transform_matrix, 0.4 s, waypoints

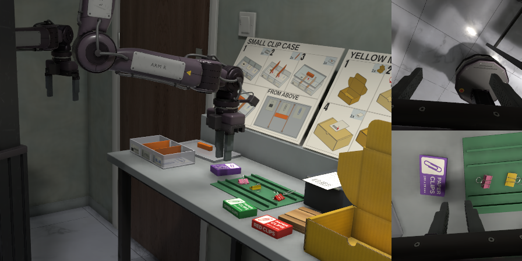R 315 -417 870, 0 0 -100, -42 -91 0, 25. L 432 279 932, 0 0 -100, 0 -100 0, 110. Base. Camera -912 -1031 1274, 84 48 -24, 50 -86 4
right matrix: 0.905 -0.425 -0.004 0.315 -0.425 -0.905 0.003 -0.417 -0.005 -0.002 -1.000 0.870; gripper: 0.025
left matrix: 1.000 0.000 -0.002 0.432 0.000 -1.000 0.000 0.279 -0.002 0.000 -1.000 0.932; gripper: 0.110
base: 0.000 0.000 0.000

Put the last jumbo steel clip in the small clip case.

right matrix: 0.905 -0.426 -0.003 0.304 -0.426 -0.905 -0.003 -0.564 -0.001 0.003 -1.000 0.852
left matrix: 1.000 0.000 -0.002 0.432 0.000 -1.000 0.000 0.278 -0.002 0.000 -1.000 0.932
